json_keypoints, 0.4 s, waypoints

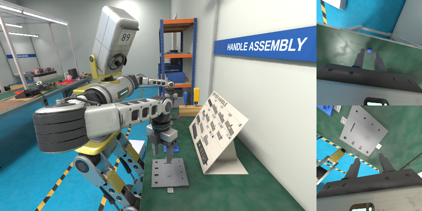R 350 -200 140, 0 0 -100, 89 -46 0, 56. L 246 611 30, 0 0 -100, 97 25 0, 27. Base. Camera 466 -655 524, -25 90 -35, 97 25 -4
{"right": {"points": [350.0, -200.1, 260.4, 316.2, -182.4, 140.4, 383.7, -217.2, 140.3]}, "left": {"points": [245.6, 610.6, 150.4, 268.5, 616.5, 30.4, 223.0, 604.6, 30.4]}, "base": [0.0, 0.0, 0.000]}

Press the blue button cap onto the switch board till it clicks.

{"left": {"points": [245.9, 610.5, 142.2, 268.8, 616.6, 22.2, 223.4, 604.6, 22.1]}, "base": [-0.1, 0.0, 0.000]}
